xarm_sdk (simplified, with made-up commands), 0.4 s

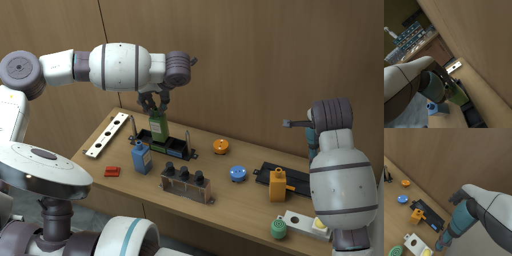R 532 -604 282, 1 0 -100, 100 0 1, 119, tips 21 -14 152, 30 130 154, 6 130 155. L 737 -87 181, 0 0 -100, -29 -96 0, 10, tips 21 -44 153, 34 -75 154, 9 -73 154. Camera -487 -535 1301, 70 19 -68, 20 -98 -7
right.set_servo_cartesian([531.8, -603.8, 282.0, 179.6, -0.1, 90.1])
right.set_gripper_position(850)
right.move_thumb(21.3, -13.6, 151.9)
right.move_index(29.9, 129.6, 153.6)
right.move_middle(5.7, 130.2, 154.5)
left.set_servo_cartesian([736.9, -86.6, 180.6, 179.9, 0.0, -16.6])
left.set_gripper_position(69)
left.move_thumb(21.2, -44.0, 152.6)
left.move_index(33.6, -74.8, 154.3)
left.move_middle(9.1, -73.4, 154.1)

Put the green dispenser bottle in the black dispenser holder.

right.move_thumb(21.2, -13.5, 151.9)
left.set_servo_cartesian([735.2, -90.1, 163.7, 182.2, 0.2, -19.4])
left.set_gripper_position(0)
left.move_thumb(21.8, -58.2, 147.8)
left.move_index(32.1, -66.8, 151.6)
left.move_middle(8.7, -67.2, 151.4)
